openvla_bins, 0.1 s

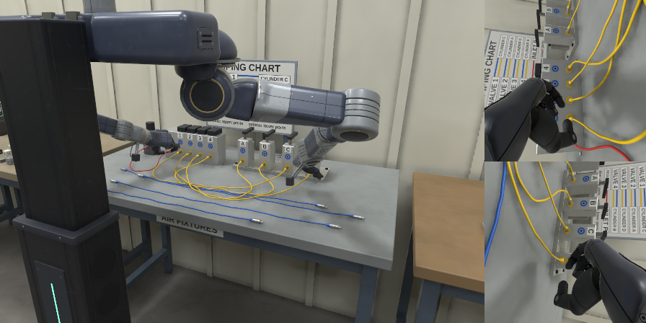R 247 44 1225, 59 50 64, -53 -35 77, 12, tips 17 28 106, 17 66 108, 7 44 74, -10 40 66, -21 39 60. L -305 -38 1458, 7 42 91, -98 22 -3, 12, tips 17 -28 107, 17 -66 107, 6 -43 74, -10 -40 66, -21 -39 59. Base. Camera 1366, 0 -94 -33

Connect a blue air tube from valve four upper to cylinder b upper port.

130 131 122 127 140 135 32 128 128 128 128 128 128 128 128 128 128 128 128 128 128 128 115 128 128 126 116 125 31 128 128 128 128 128 128 128 128 128 128 128 128 128 128 128 128 128 128
